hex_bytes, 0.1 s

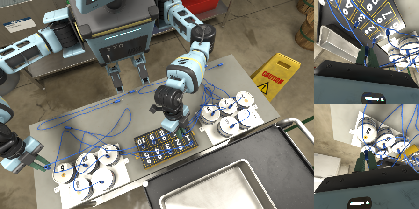R -431 693 86, 30 91 -28, 53 9 84, 12. L 87 696 210, 27 91 -31, 60 9 79, 12. Base. Camera 876, -1 90 44, 100 1 0

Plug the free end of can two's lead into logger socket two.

8437F48B57F478687BFFF84E7E28BE7DE77386FFFF800800800
